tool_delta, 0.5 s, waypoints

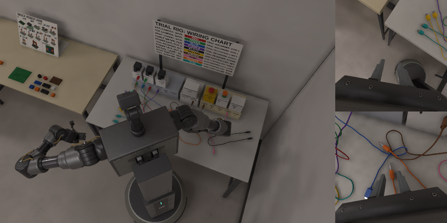R 34 1808 908, -11 87 49, 97 0 23, 31. L -601 1665 714, 1 93 37, 100 0 -4, 36. Base. Camera 1874, -1 88 48, 100 1 0

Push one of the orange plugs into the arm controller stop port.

R504498507500500501500 L499500499500500500500 B500500500
